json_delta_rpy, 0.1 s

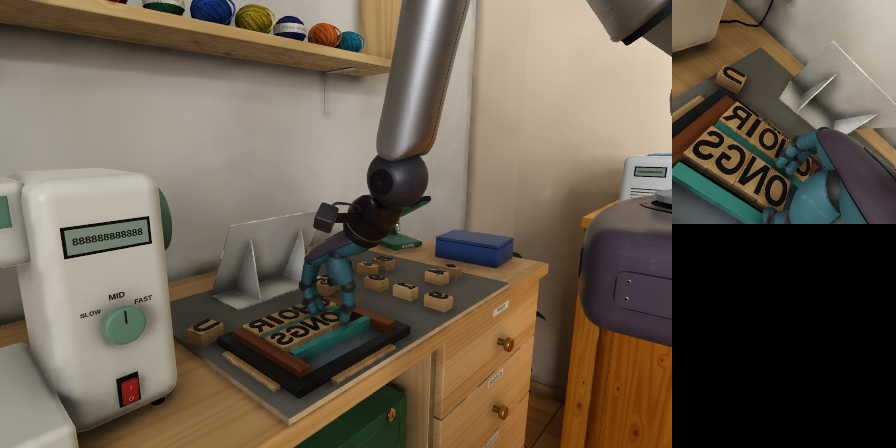R 483 109 807, 1 -2 -100, 100 0 0, 45, tips 15 16 124, 24 76 126, 6 76 126, -10 42 59, -22 41 53. Base. Camera 63 521 1062, 69 -70 -20, -72 -70 -1

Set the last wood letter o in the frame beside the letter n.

{"arm": {"position": {"x": 5.0, "y": -4.7, "z": 9.0}, "rotation": {"roll": -0.9, "pitch": -0.3, "yaw": 0.5}, "grip": 0.54, "middle": {"middle_x": 0.0, "middle_y": 0.7, "middle_z": -1.1}, "ring": {"ring_x": 0.0, "ring_y": 1.0, "ring_z": 0.6}, "little": {"little_x": 0.8, "little_y": -1.9, "little_z": 2.3}}}
